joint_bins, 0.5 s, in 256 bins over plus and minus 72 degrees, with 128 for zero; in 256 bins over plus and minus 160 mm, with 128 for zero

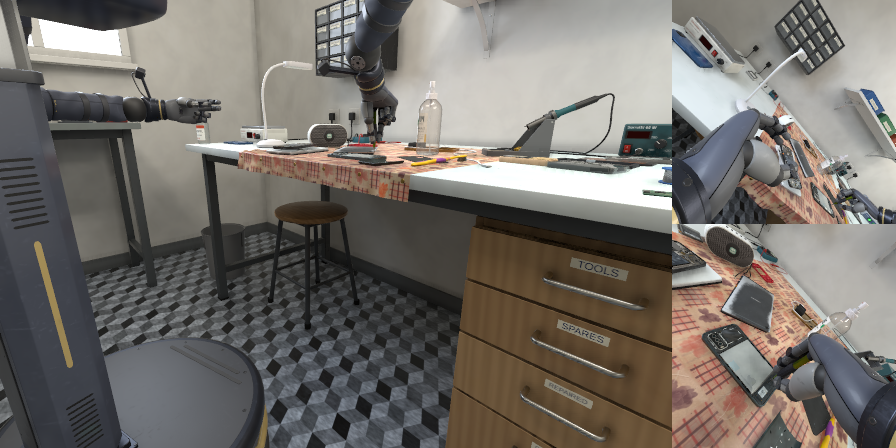R joints 78 64 -116 109 13 -37 88, 533 -293 817, 16 3 -99, 98 10 16, 3, tips 15 37 124, 24 55 126, 6 55 125, -10 43 56, -22 42 51. L joints -17 27 7 103 120 -36 -3, 471 229 904, 29 -96 0, -96 -29 0, 35, tips 15 -22 124, 24 -72 125, 6 -72 125, -10 -40 66, -22 -39 59. Torso joints 703. Base. Camera -283 -670 856, 82 49 -29, 52 -86 0

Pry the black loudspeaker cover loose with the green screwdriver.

128 128 128 128 128 128 128 0 128 128 128 128 128 128 128 128 128 128 128 128 128 128 128 128 128 128 128 128 128 128 92 128 128 128 128 128 128 128 128 128 128 128 128 128 128 128 128 128 128 128
